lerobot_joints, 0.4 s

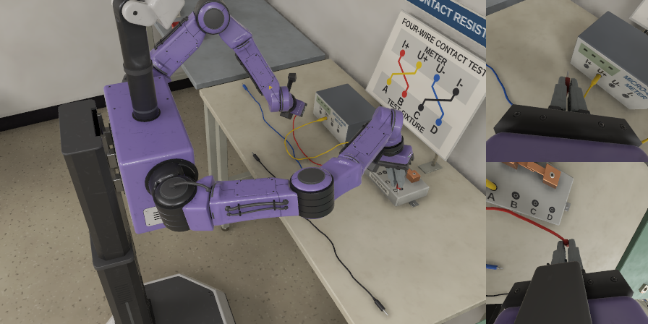R joints 99 25 79 62 -69 -95 29, 693 -201 130, 30 -16 -94, 56 -77 30, 10. L joints 136 2 14 107 -93 -51 -30, 600 267 80, 60 47 -64, 61 -79 0, 10. Torso joints 733. Base. Camera -20 -963 1060, 23 70 -67, 95 -32 0
{"right_j1.pos": 98.8, "right_j2.pos": 24.8, "right_j3.pos": 79.2, "right_j4.pos": 61.6, "right_j5.pos": -69.0, "right_j6.pos": -94.6, "right_j7.pos": 29.2, "right_grip.pos": 10, "left_j1.pos": 135.8, "left_j2.pos": 2.2, "left_j3.pos": 13.7, "left_j4.pos": 107.2, "left_j5.pos": -93.2, "left_j6.pos": -51.3, "left_j7.pos": -29.7, "left_grip.pos": 11, "t1.pos": 732.8, "forward.pos": 0.0, "left.pos": 0.0, "turn_left.pos": 0.0}

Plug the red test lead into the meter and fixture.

{"right_j1.pos": 97.6, "right_j2.pos": 22.8, "right_j3.pos": 80.4, "right_j4.pos": 64.3, "right_j5.pos": -77.5, "right_j6.pos": -81.4, "right_j7.pos": 44.5, "right_grip.pos": 0, "left_j1.pos": 134.5, "left_j2.pos": 9.0, "left_j3.pos": 11.7, "left_j4.pos": 109.4, "left_j5.pos": -117.5, "left_j6.pos": -43.8, "left_j7.pos": -28.4, "left_grip.pos": 0, "t1.pos": 733.6, "forward.pos": 0.1, "left.pos": 0.0, "turn_left.pos": 0.0}
